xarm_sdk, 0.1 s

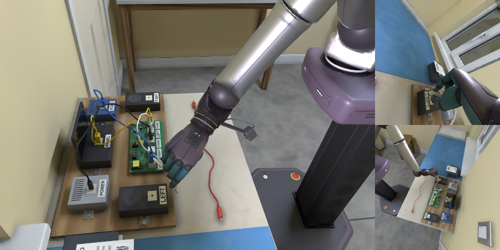R 542 282 103, 41 14 -90, 38 87 31, 1, tips 16 35 124, 16 57 125, 7 45 63, -10 42 56, -22 42 51. Base. Camera 545 690 656, -5 -74 -68, -100 4 3
arm.set_servo_cartesian([542.0, 282.5, 103.2, 161.0, 17.8, 150.4])
arm.set_gripper_position(11)
arm.move_thumb(16.3, 34.8, 124.0)
arm.move_index(16.5, 56.7, 125.4)
arm.move_middle(6.7, 45.4, 62.8)
arm.move_ring(-10.0, 42.2, 56.2)
arm.move_little(-22.0, 42.1, 51.0)
base.move(0.0, 0.0, 0.0)

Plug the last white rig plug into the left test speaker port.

arm.set_servo_cartesian([552.4, 280.7, 114.0, 165.5, 34.8, 164.0])
arm.set_gripper_position(0)
arm.move_thumb(17.3, 43.8, 121.1)
arm.move_index(17.7, 46.1, 121.8)
arm.move_middle(6.7, 45.0, 63.0)
arm.move_ring(-10.1, 42.6, 55.8)
arm.move_little(-21.5, 41.7, 51.1)
base.move(-0.1, 0.0, 0.0)
